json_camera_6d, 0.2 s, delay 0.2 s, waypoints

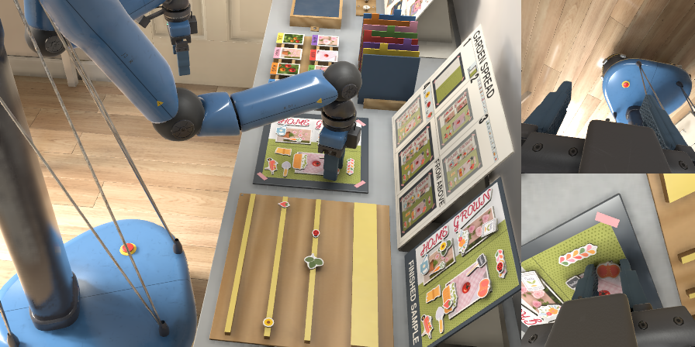R 156 -11 1407, 0 74 67, -38 62 -69, 32. L -204 -294 1696, 0 74 67, 23 65 -72, 94. Base. Camera 953, 0 -74 -67
{"right": {"position": [0.156, -0.011, 1.407], "rotation": [0.927, 0.252, -0.279, -0.376, 0.622, -0.687], "gripper": 0.032}, "left": {"position": [-0.204, -0.294, 1.696], "rotation": [0.974, -0.153, 0.170, 0.228, 0.652, -0.723], "gripper": 0.094}, "base": [0.000, 0.000, 0.000]}

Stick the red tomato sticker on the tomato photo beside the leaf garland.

{"right": {"position": [0.155, -0.011, 1.407], "rotation": [0.927, 0.247, -0.282, -0.375, 0.619, -0.690], "gripper": 0.036}, "left": {"position": [-0.204, -0.294, 1.696], "rotation": [0.974, -0.153, 0.170, 0.228, 0.652, -0.723], "gripper": 0.094}, "base": [0.000, 0.000, 0.000]}
